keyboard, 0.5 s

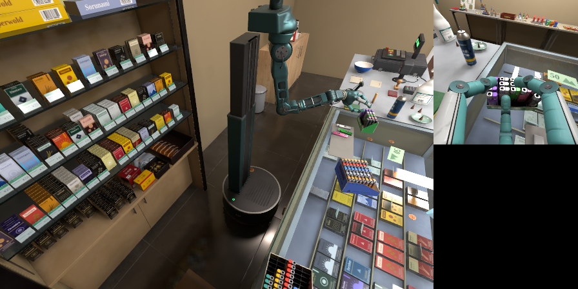R 859 706 1077, 86 42 -29, -45 38 -81, 36, tips 0 -27 151, 22 13 150, -22 13 151. Base. Camera 1826, -3 67 74, 100 5 0

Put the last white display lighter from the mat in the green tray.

> d15 r86 s13 k42 q6 l3 z5 thumb 0 -2 2 index 4 3 2 middle -4 3 2
